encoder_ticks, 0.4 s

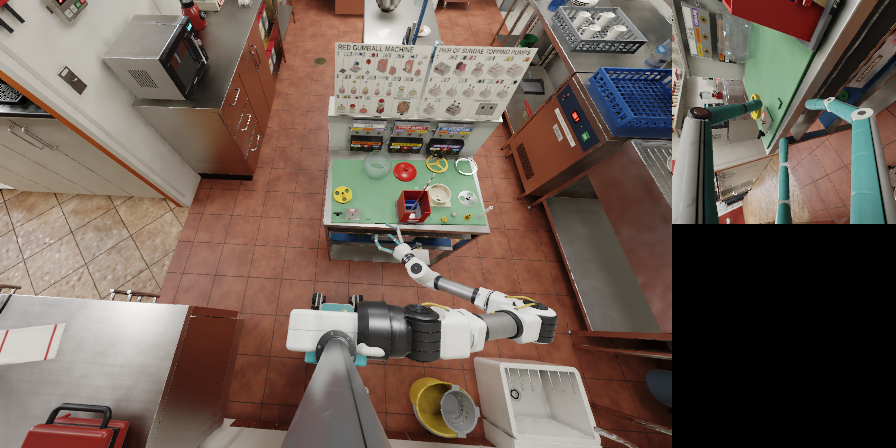R joints 22 78 -80 117 -58 -28 -39, 465 -228 960, 78 36 -51, -58 13 -80, 75, tips 0 -44 199, 38 22 200, -38 22 200. Torso joints 524. Base. Camera 31 -9 2025, 40 3 -92, 6 -100 -1
2293,2932,1134,3384,1389,1735,1599,75,0,-44,199,38,22,200,-38,22,200,524,0,0,2048

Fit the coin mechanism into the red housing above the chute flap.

2452,2844,1064,3505,1976,1563,1494,76,0,-44,199,38,22,200,-38,22,200,523,0,0,2048
